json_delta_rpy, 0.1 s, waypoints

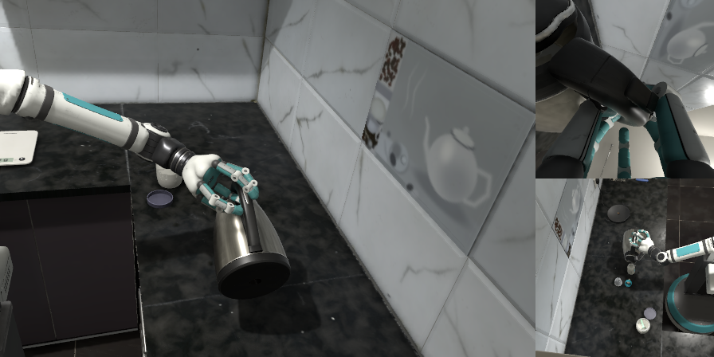R -48 -629 283, -66 -71 -23, -58 30 76, 38, tips 0 -7 141, 26 -13 145, 15 19 152, -30 39 148, -10 -3 146. Camera -779 -377 854, 78 -31 -55, -29 -95 12

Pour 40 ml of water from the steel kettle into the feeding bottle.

{"arm": {"position": {"x": -0.6, "y": 0.4, "z": 2.0}, "rotation": {"roll": -0.4, "pitch": 0.5, "yaw": 0.0}, "grip": 0.22, "thumb": {"thumb_x": 0.0, "thumb_y": 13.0, "thumb_z": -10.6}, "index": {"index_x": -0.5, "index_y": -0.6, "index_z": -0.1}, "middle": {"middle_x": -2.7, "middle_y": -2.6, "middle_z": -1.1}, "ring": {"ring_x": -0.2, "ring_y": 0.0, "ring_z": -0.3}, "little": {"little_x": 12.2, "little_y": 3.2, "little_z": -7.7}}}
